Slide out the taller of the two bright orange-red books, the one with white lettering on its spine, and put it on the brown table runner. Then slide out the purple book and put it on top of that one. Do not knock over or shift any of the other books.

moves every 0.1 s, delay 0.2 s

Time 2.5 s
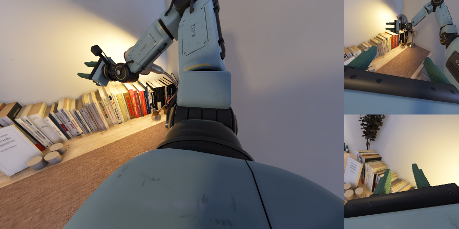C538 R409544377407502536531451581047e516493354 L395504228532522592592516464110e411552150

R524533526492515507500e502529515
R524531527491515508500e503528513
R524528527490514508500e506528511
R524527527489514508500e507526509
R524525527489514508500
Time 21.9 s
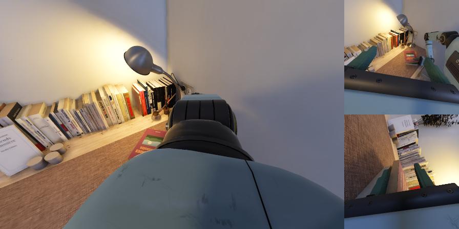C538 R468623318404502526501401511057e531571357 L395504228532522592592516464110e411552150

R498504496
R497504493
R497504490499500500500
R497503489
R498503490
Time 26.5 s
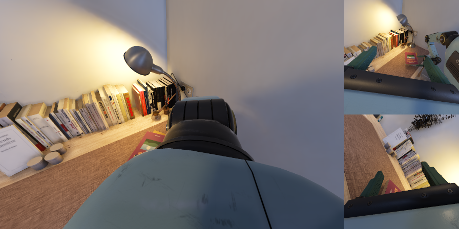C538 R466604300403501526510409539088e534575354 L395504228532522592592516464110e411552150

done
